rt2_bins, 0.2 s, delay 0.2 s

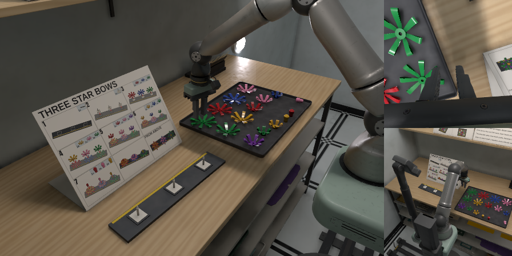R 601 52 899, 0 0 -100, 27 96 0, 24. Camera 50 863 1455, 49 -68 -53, -81 -59 0

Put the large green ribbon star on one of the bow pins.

0 149 101 122 129 127 119 200
